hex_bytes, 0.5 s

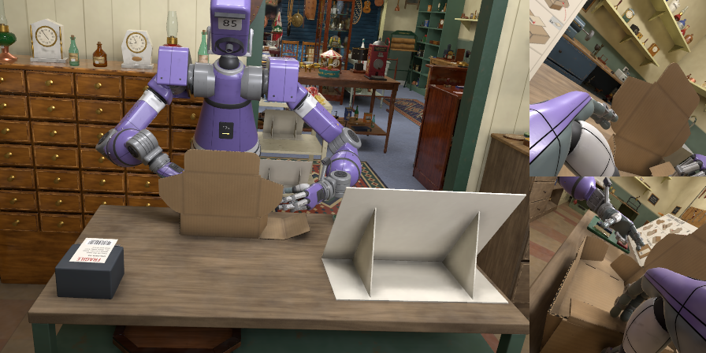R -185 568 1308, 18 98 -4, 96 -19 -23, 41, tips 15 19 125, 23 73 126, 6 77 125, -10 40 65. L 80 528 1313, -98 18 -4, -2 7 100, 96, tips 16 13 123, 24 -108 123, 6 -107 125, -10 -40 71. Base. Camera 630, 2 33 94, 100 -7 0

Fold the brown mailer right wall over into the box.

80080080080080080098F80080080080080080080080080080080080080E80A9F07E482080300080080080080180E80D8008008007FE7FE7DC800800800
